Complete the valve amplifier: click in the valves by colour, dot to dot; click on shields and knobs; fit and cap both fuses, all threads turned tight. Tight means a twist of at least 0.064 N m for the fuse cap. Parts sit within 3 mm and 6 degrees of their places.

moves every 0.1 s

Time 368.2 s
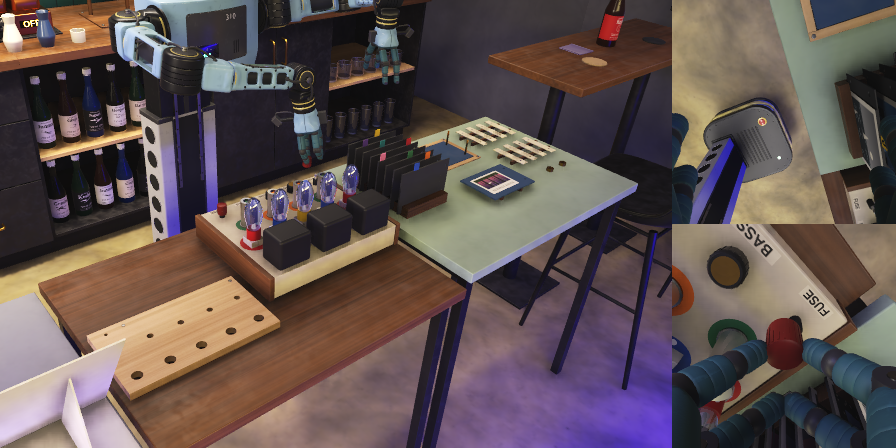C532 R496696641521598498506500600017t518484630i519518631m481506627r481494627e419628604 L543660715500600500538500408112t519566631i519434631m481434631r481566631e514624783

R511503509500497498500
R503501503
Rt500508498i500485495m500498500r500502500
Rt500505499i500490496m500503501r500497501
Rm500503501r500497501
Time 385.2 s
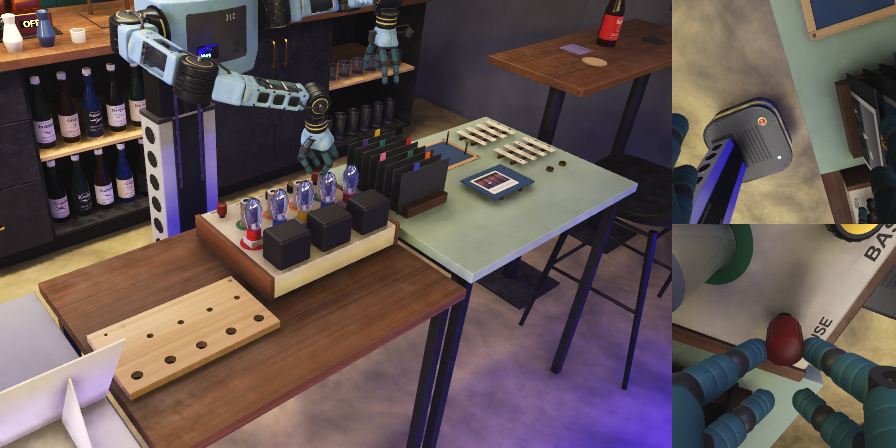C532 R500707648509597521408500540019t518483632i519518632m481513631r481486631e426635610 L543660715500600500538500408112t519566631i519434631m481434631r481566631e514624783

Rt500522487i500465478m500471481r500529481
R499501500500502500500t500533478i500453462m500460465r500541466
R500500499500513500500i500454462m500467470r500533471
R501500498500527500500t501533479i500453461m500466471r500534471
R502499496500544500500e499492497
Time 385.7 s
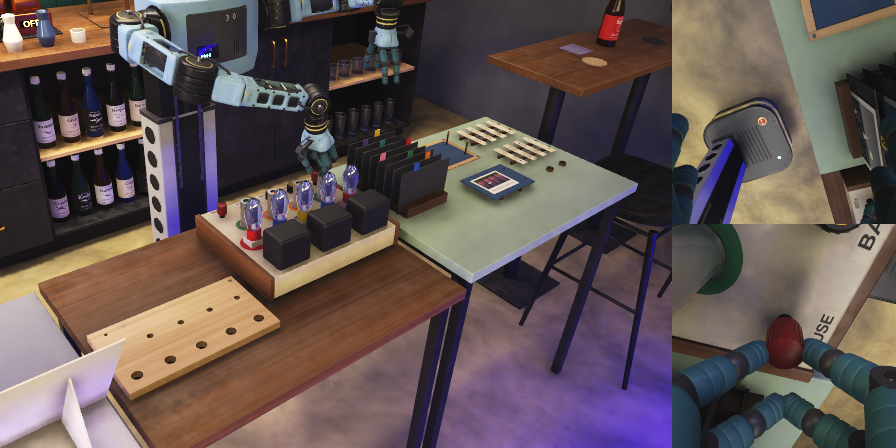C532 R501708648512597519417500556015t519485629i519516631m481504626r481495626e425635610 L543660715500600500538500408112t519566631i519434631m481434631r481566631e514624783

R503499495499558500500t501532480
R502499493500567500500
R501499492500571500500
R499499491500571499500e506491505
R497499492500571499500e510491509
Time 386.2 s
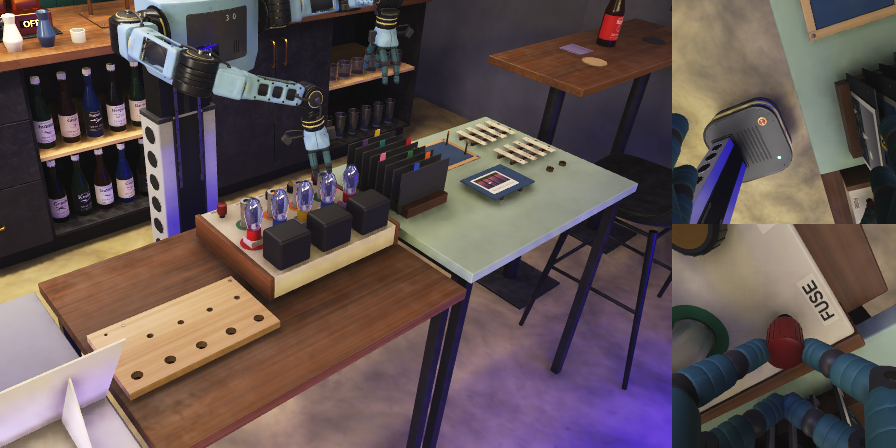C532 R503708644522598500500500600015t519485629i519516631m481504626r481495626e426631610 L543660715500600500538500408112t519566631i519434631m481434631r481566631e514624783

R496499492500572499500
R494499493500572500500
R492499494500572500500
R491499495500572500500e514503516
R491499497500572500500t499532481i500453460e515504518
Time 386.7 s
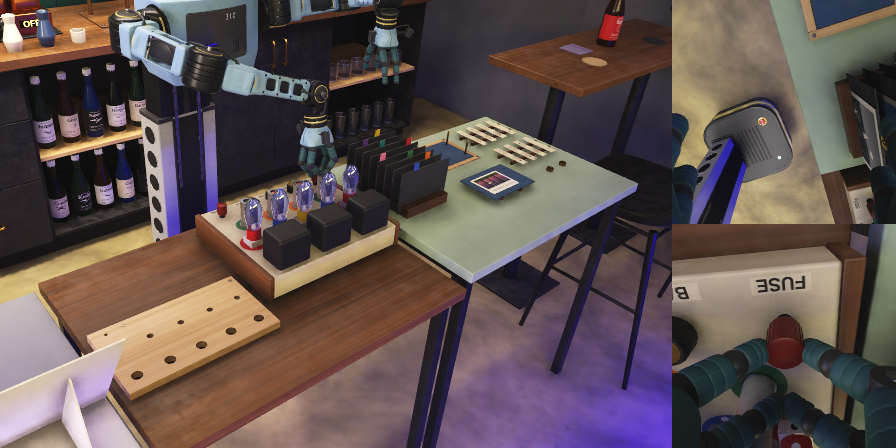C532 R501708640511598481587500549015t519485629i519516631m481504626r481495626e430631615 L543660715500600500538500408112t519566631i519434631m481434631r481566631e514624783

R490498499499571500500e514505518
R490498501499571500500e511508517
R490498502499571500500e510509516
R491498504500572500500e509509515
R492499505500572500500e507509513
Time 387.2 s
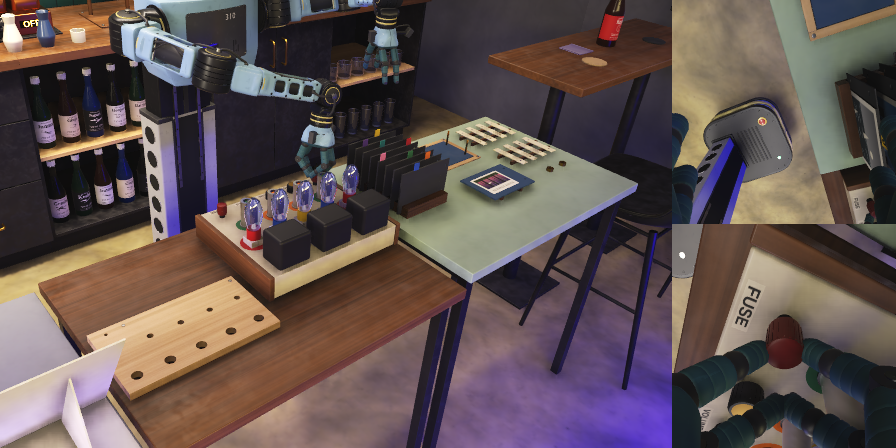C532 R496708640488597481586500449015t518485630i519516631m481504626r481495626e434634621 L543660715500600500538500408112t519566631i519434631m481434631r481566631e514624783

R493499507500572500500e505509510
R494499508500572499500e504509506
R496498508499572500500
R498498509500572500500
R500498509500571500500
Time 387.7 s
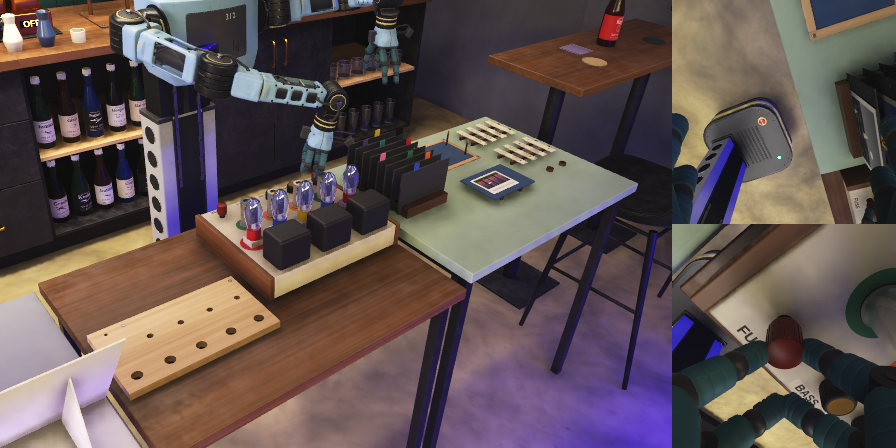C532 R494708644477597500499500400015t518485630i519516631m481504626r481495626e435637624 L543660715500600500538500408112t519566631i519434631m481434631r481566631e514624783

R501499508500570499500e494505490
R502498507500561500500
R502498505500549500500
R501498503500531500500
R500498501
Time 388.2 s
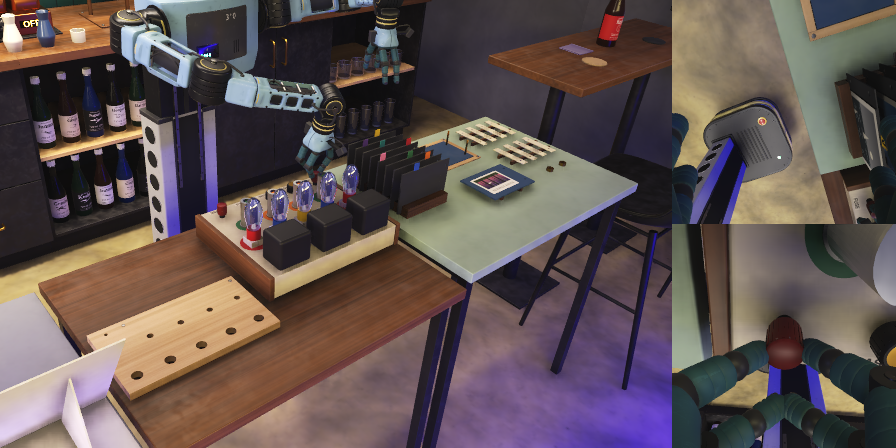C532 R496708647483597515432499427015t518485630i519516631m481504626r481495626e432639619 L543660715500600500538500408112t519566631i519434631m481434631r481566631e514624783

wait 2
Ri500453459
hold
Rt500517492i500471484m500481487r500519488
R498499500t500501500i500501500m500501500r500501500
R497499500t500498500i500502500m500502500r500498500
R497498501t500496500i500504500m500504500r500496500
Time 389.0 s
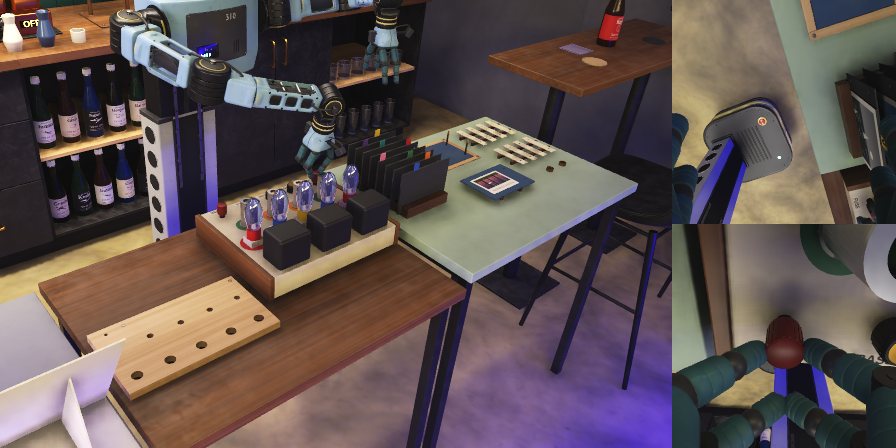C532 R496708647483597516430500428019t518483630i519518631m481507627r481494627e432639619 L543660715500600500538500408112t519566631i519434631m481434631r481566631e514624783

R497496499500493501500t500494500i500505499m500509501r500491501
R498494498502481502500t501494501i500505500m500511503r500489503
R498492496502465503500i500503500m500511504r500489504
R498490495503449504500t500499501m500509503r500491503
R497491493502438504500r500494502e517492524
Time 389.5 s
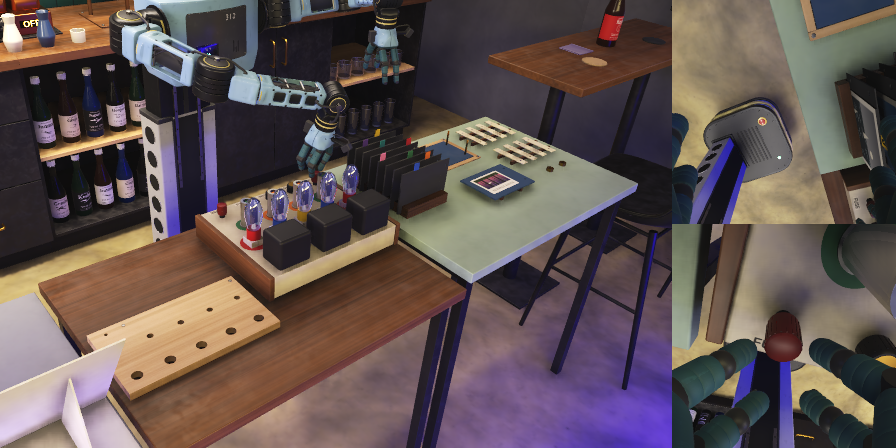C532 R495706646477597512451499413030t519476631i519523631m481518630r481482630e435638623 L543660715500600500538500408112t519566631i519434631m481434631r481566631e514624783

R497494492501432504500t500501500e514490521
R498497492500430502500
R500498492500430501500m500501500
R502499493500430500500m500501500r500499500
R503499494500430500500e497489492
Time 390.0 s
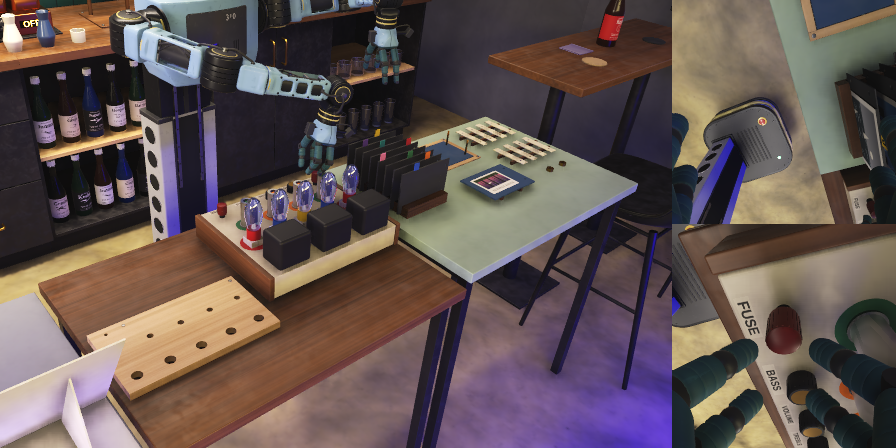C532 R495705642474596486547500412030t519477631i519523631m481522631r481478631e438635627 L543660715500600500538500408112t519566631i519434631m481434631r481566631e514624783

R504499494500429500500e495486488
R505499496500429500500
R506499498500430500500
R506500500500430500500
R506499501500430500500e485490479
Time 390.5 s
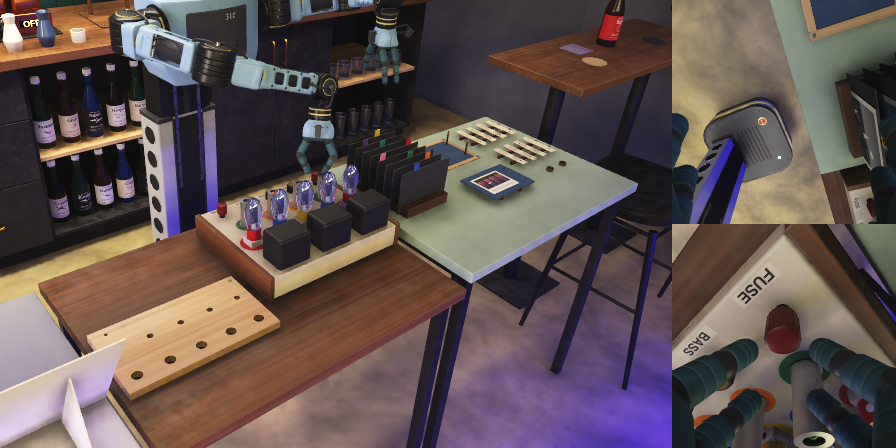C532 R499705640502596471600500506030t519477631i519523631m481523631r481477631e434630620 L543660715500600500538500408112t519566631i519434631m481434631r481566631e514624783

R506499503500430500500e484490479
R505499504500430500500e484491480
R504500506500430500500e484494481
R503499507500430500500
R502499507500430500500
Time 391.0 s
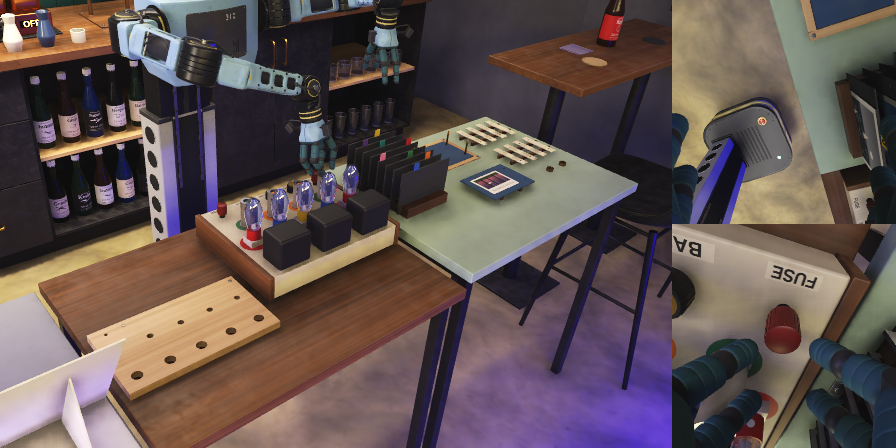C532 R502705642524596484555500584030t519477631i519523631m481523631r481477631e427626611 L543660715500600500538500408112t519566631i519434631m481434631r481566631e514624783

R500500508500429500500
R499500508500429500500
R498502508500429501500
R496505508498430503500e504514504
R495507507497435504500e508513509
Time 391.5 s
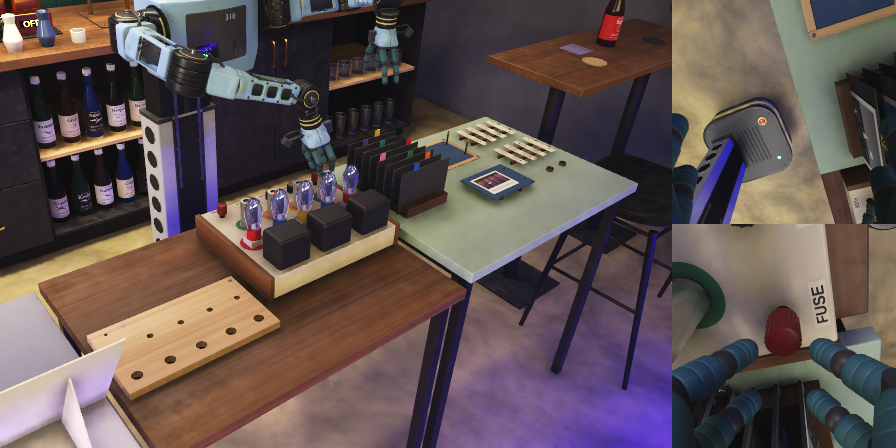C532 R502706646523596514447500585030t519477631i519523631m481523631r481477631e423631607 L543660715500600500538500408112t519566631i519434631m481434631r481566631e514624783

R495507506497444503500e512510512
R496505504498460502500
R497502502499478501500
R497500501499491500500
hold
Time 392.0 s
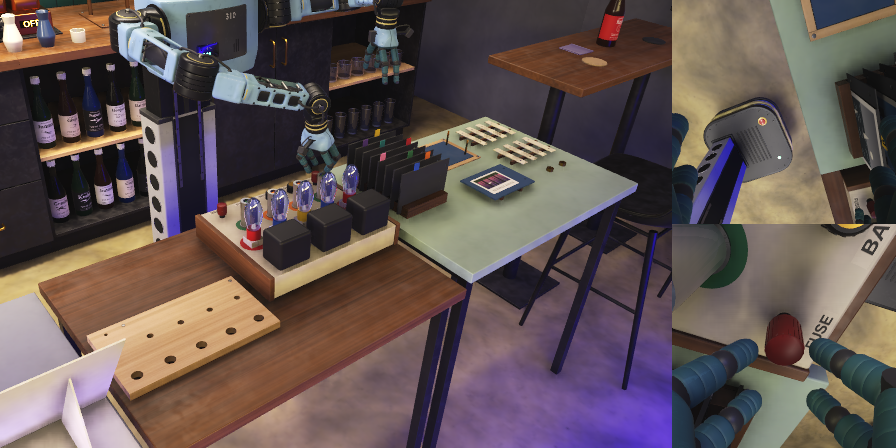C532 R501708648510597520411500545030t519477631i519523631m481523631r481477631e426633610 L543660715500600500538500408112t519566631i519434631m481434631r481566631e514624783

hold
hold
R499500500t500506500i500494500m500495500r500505500
R499501500t500512500i500488500m500489500r500512500
Rt500511500m500489500
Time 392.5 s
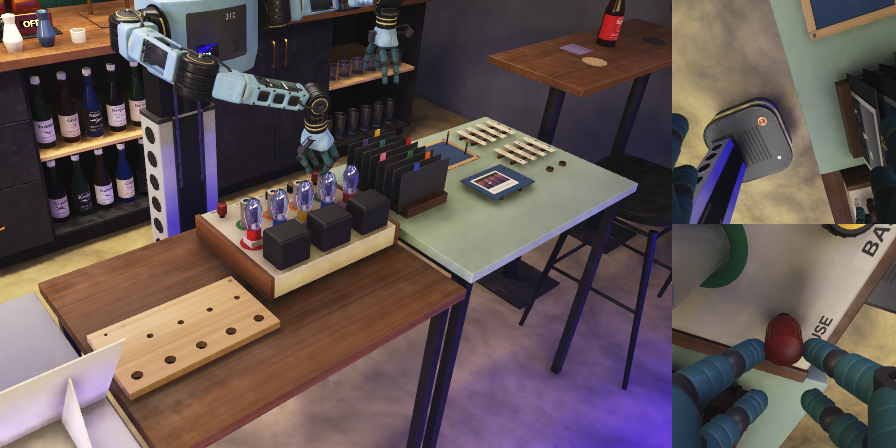C532 R501708648510597520411500545019t519483632i519518632m481517631r481484631e426633610 L543660715500600500538500408112t519566631i519434631m481434631r481566631e514624783

R498501500t500508497i500487496m500488496r500512496
R498501500t500520489i500469482m500473484r500527484
R499501500500502500500t500531479i500455464m500462468r500538468
R500500499500513500500t500533478i500454462m500466470r500533470
R501500497500528500500t500534478i500453461m500466470r500534470
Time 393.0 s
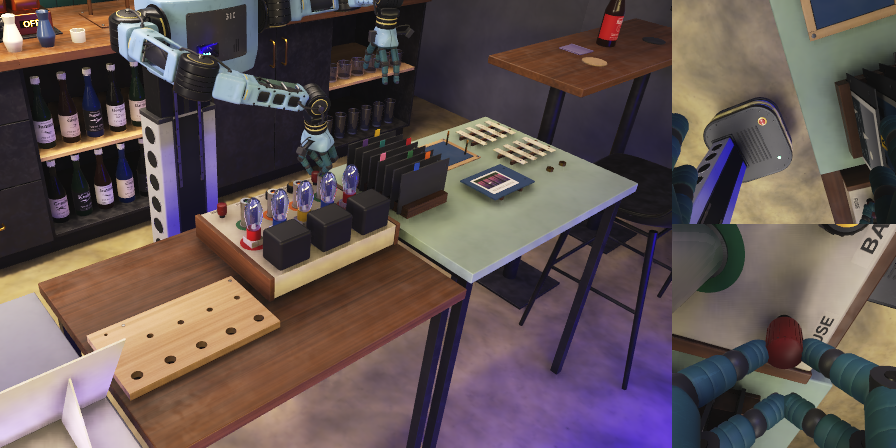C532 R501708648511598519414500552015t519485629i519516631m481505626r481496626e426634610 L543660715500600500538500408112t519566631i519434631m481434631r481566631e514624783

R502499496500546500500t500533480m500466471r500534471
R503499494500561500500e499489498
R502499492500570500500e504485502
R501498491500573499500
R499498491500574499500
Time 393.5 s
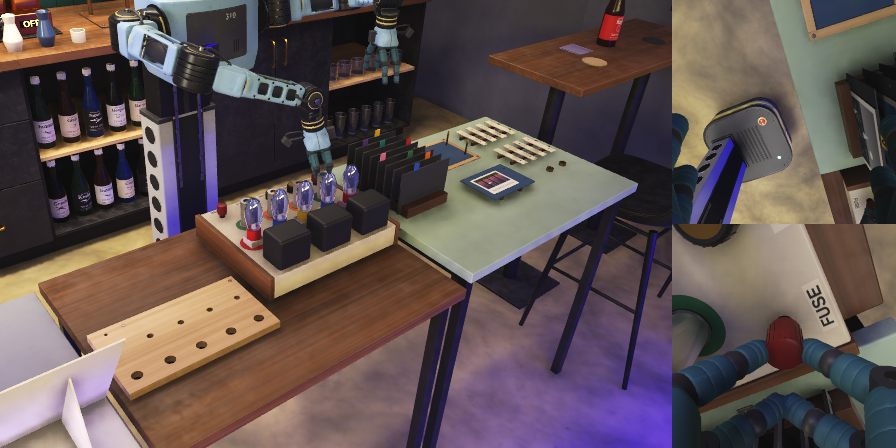C532 R503708644522598502489500599015t519485630i519516631m481505626r481495626e426629610 L543660715500600500538500408112t519566631i519434631m481434631r481566631e514624783

R497498491500575499500e512494511
R495498492500575500500e515495515
R493498493500575500500e515498516
R492498494500575500500e516501518
R491498496499575500500e514505518
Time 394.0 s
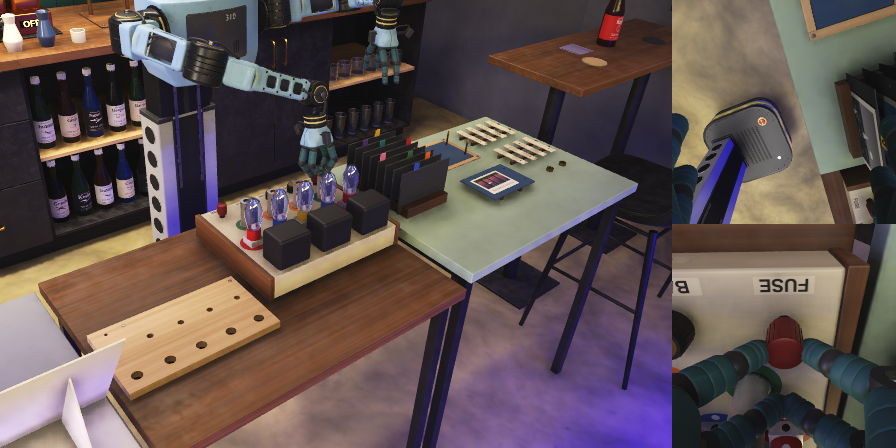C532 R501708640512598482583500555015t519485630i519516631m481505626r481495626e431628615 L543660715500600500538500408112t519566631i519434631m481434631r481566631e514624783

R490498498499575500500e513507518
R489498500499574500500e513508518
R490498502500574499500e511507516
R490498503500575499500
R491498505500575499500
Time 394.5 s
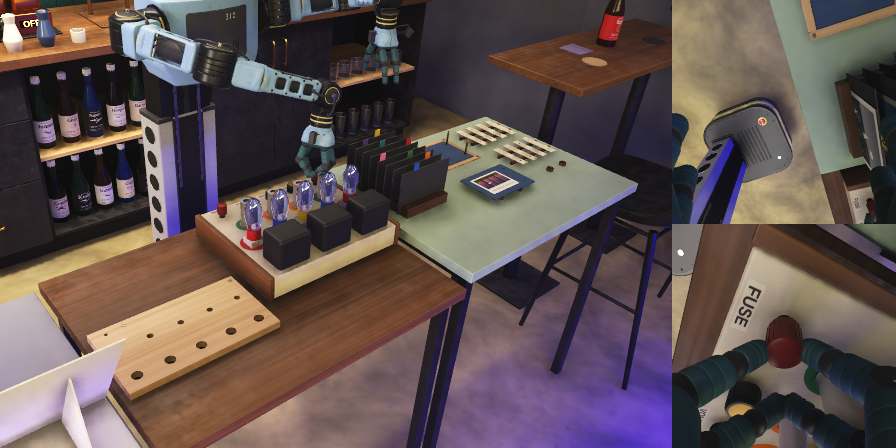C532 R496708640489597480587500451015t519485630i519516631m481505626r481495626e435630622 L543660715500600500538500408112t519566631i519434631m481434631r481566631e514624783

R492498507500575500500
R494498508500574500500e503509506
R496498509500574500500e501506503
R498498509500574500500i500453460e497505498
R499498509500573500500e496505494
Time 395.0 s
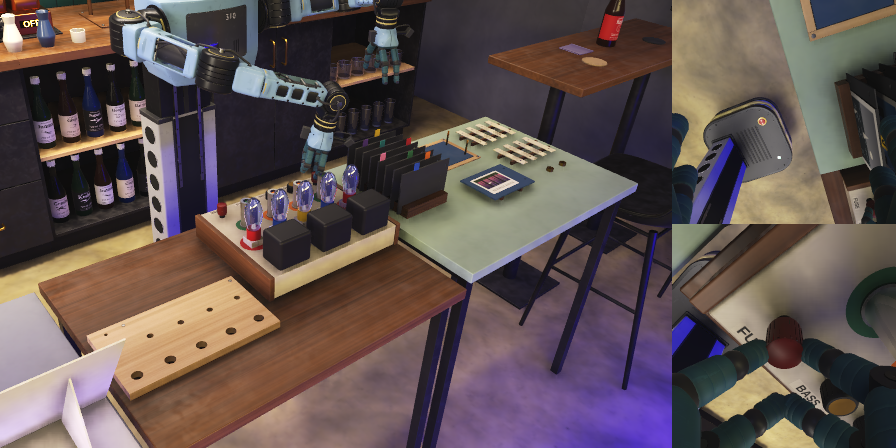C532 R494709644477597501497500400015t519485630i519516631m481505626r481495626e436634624 L543660715500600500538500408112t519566631i519434631m481434631r481566631e514624783

R501498508500564500500
R501498506500551499500
R500498503499532499500
hold
R499498500500506500500
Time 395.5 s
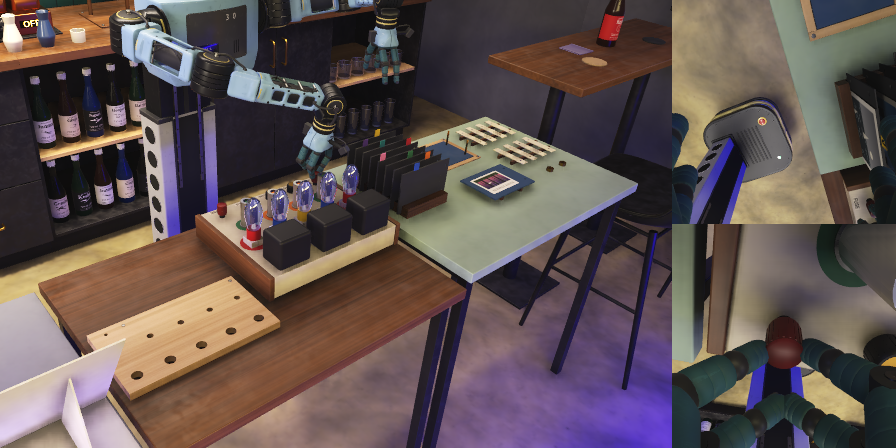C532 R495709647481597512444500417015t518485630i519516631m481505626r481495626e433636620 L543660715500600500538500408112t519566631i519434631m481434631r481566631e514624783

hold
hold
R498498500
R499498500500505499500
R499498501500513499500
R500498501500516500500
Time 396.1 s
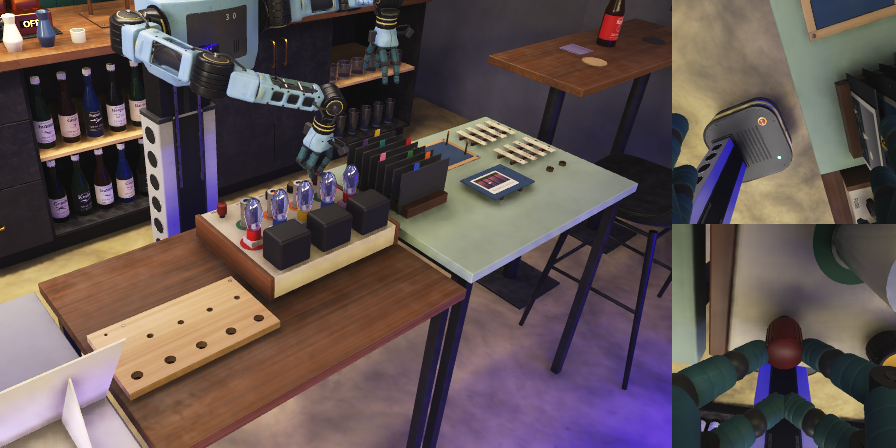C532 R495709647481597514440500420015t518485630i519516631m481505626r481495626e433636620 L543660715500600500538500408112t519566631i519434631m481434631r481566631e514624783

R499498501500512500500
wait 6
R498497500t501533481i499453459
hold
hold
Rt501526487i499460473m500473480r500527480
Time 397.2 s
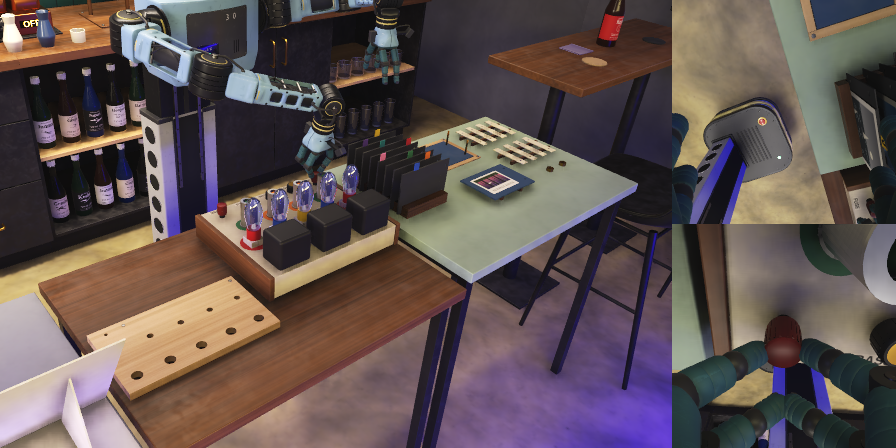C532 R495708647483597516431500428016t518483631i519516631m481505626r481495627e432636619 L543660715500600500538500408112t519566631i519434631m481434631r481566631e514624783

R498498500t500510497i500484494m500490495r500510495
R498499500t500499500i500501500m500501500r500499500
Rt500497500i500503500m500503500r500497500
Rt500496500i500505500m500504500r500496500
R499498500t501483500i500517499m500521503r500479503
R499489500t501478500i500520500m500527504r500473504
R499477498499499500500t501485500i500516500m500525503r500475503
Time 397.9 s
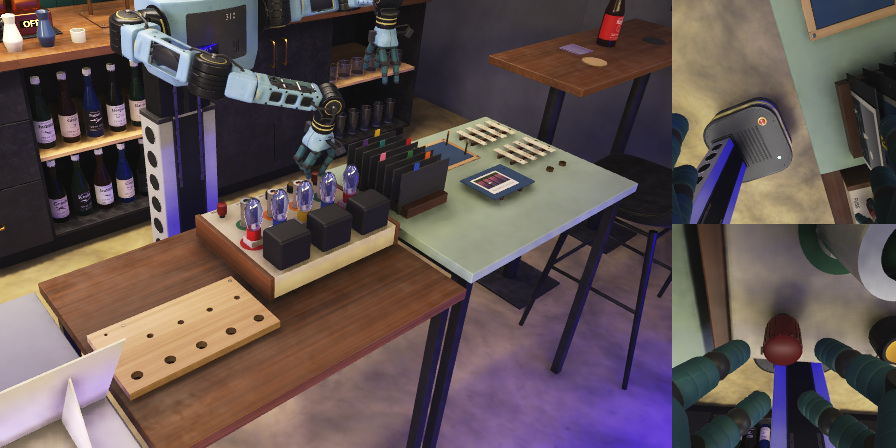C532 R495708647483597516431500428038t518472631i519526631m481517629r481484629e432636619 L543660715500600500538500408112t519566631i519434631m481434631r481566631e514624783

R499463488498495499500i500508500e498479494
R499452475497489497500m500508501r500492501e495472490
R499446463496481495500r500496500e492468488
R500445455495474493500
R500447449495471492500m500501500
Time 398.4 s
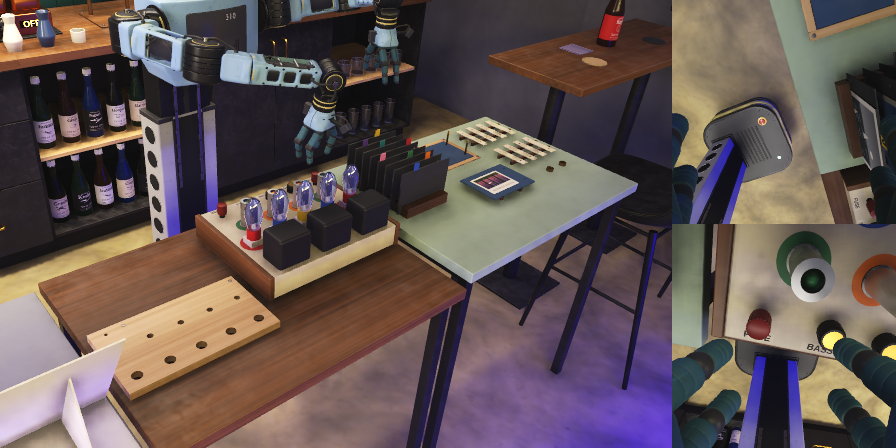C532 R496688636487599509445500416060t519461631i519538631m481537631r481463631e429624614 L543660715500600500538500408112t519566631i519434631m481434631r481566631e514624783

R500450445495469492500r500499500
R500455442496470491500
R500461441497471491500
R500471447498478493500
R499482456498485496500
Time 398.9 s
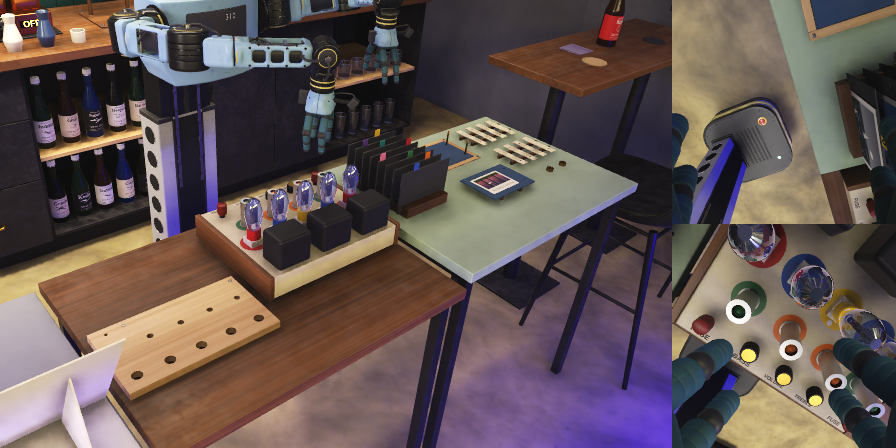C532 R498670612498600501485501401060t519461631i519538631m481538631r481462631e423617607 L543660715500600500538500408112t519566631i519434631m481434631r481566631e514624783

R499491473499492498500
R499496487
hold
hold
hold
hold
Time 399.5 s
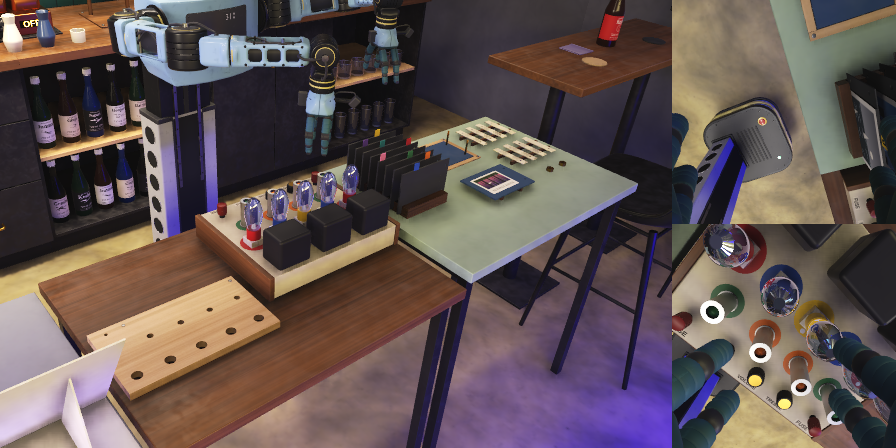C532 R499668605499600500492500400060t519461631i519538631m481538631r481462631e422616607 L543660715500600500538500408112t519566631i519434631m481434631r481566631e514624783

hold
R498500500
R498501500
hold
hold
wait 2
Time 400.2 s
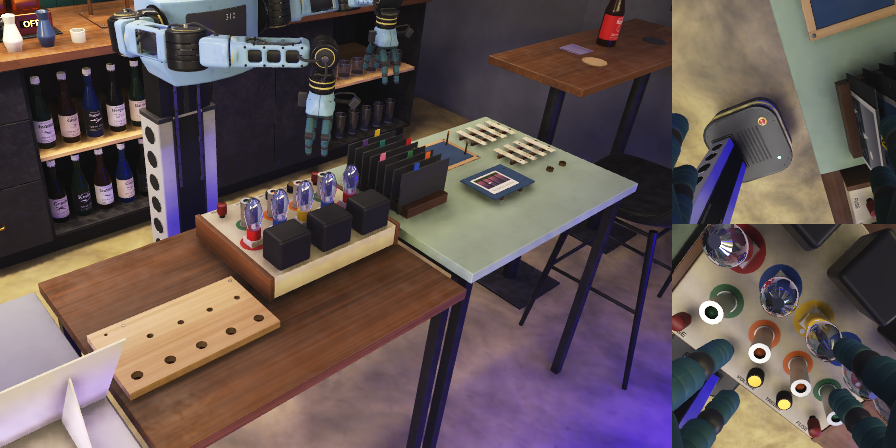C532 R499668605499600500492500400060t519461631i519538631m481538631r481462631e422616607 L543660715500600500538500408112t519566631i519434631m481434631r481566631e514624783

hold
hold
hold
hold
hold
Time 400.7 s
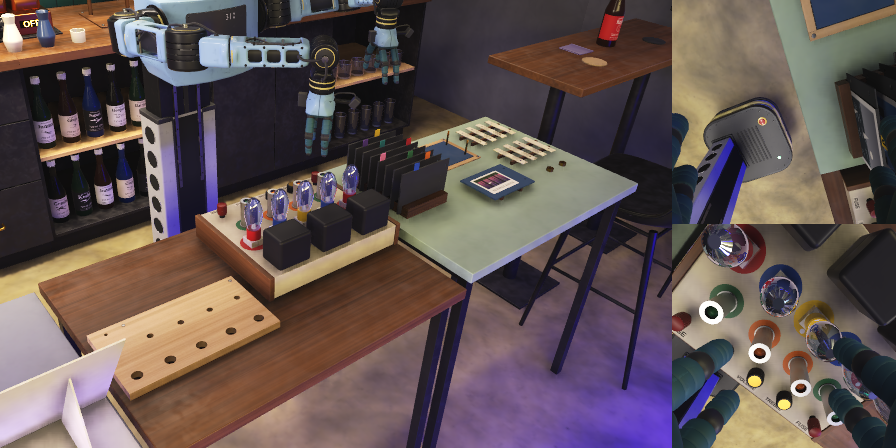C532 R499668605499600500492500400060t519461631i519538631m481538631r481462631e422616607 L543660715500600500538500408112t519566631i519434631m481434631r481566631e514624783

done
